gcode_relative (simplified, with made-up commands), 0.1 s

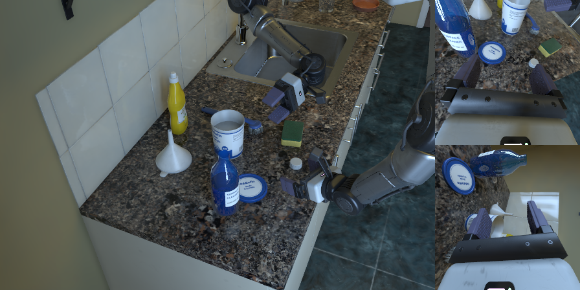R 309 32 210, 87 37 -33, 31 13 94, 68. L 313 226 137, 34 -87 -34, -93 -37 0, 94. Base. Camera 736 941 980, -20 -71 -67, -95 31 -4

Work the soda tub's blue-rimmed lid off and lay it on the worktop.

M2
